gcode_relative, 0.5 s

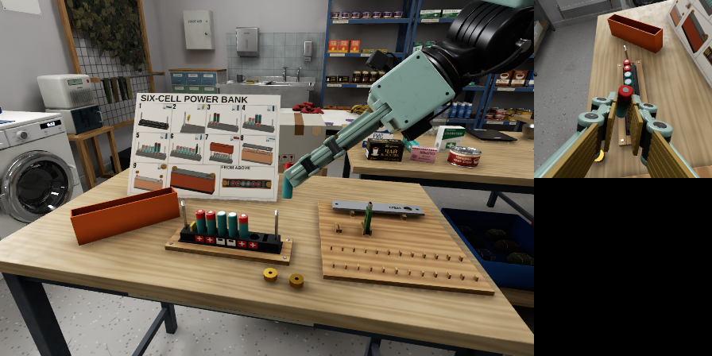R 578 -581 177, 76 11 -64, -12 -95 -30, 16. Base. Camera 552 -119 363, 17 -90 -40, -98 -19 1

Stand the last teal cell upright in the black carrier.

G91 G1 X57.1 Y3.5 Z-63.5 A-15.7 B1.8 C6.7 S0.0
